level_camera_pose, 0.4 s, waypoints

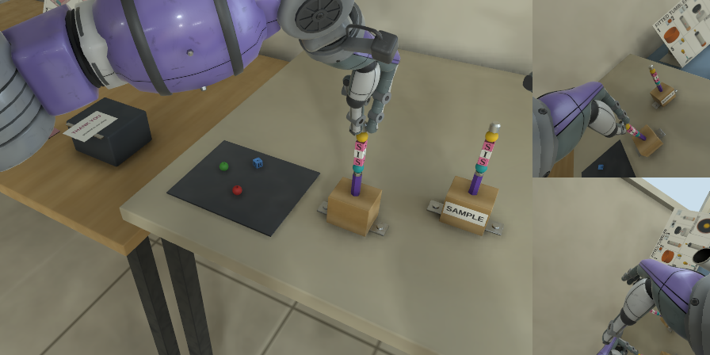R 232 166 299, -33 -12 94, 93 10 34, 96, tips 15 -12 123, 21 106 124, 4 106 125, -13 107 122. L 113 333 497, 2 100 2, -65 2 -76, 0, tips 9 -37 125, 23 -50 126, 6 -45 75, -10 -41 66. Camera 500, -2 64 76, 100 3 0
R558542325467488594593510534096t500500500i500500500m500500500r500500500 L528583374502600502435502424000t500500500i500500500m500500500r500500500

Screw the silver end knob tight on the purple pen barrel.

L528583375502600502435503424005t500507500i499490500r500500499
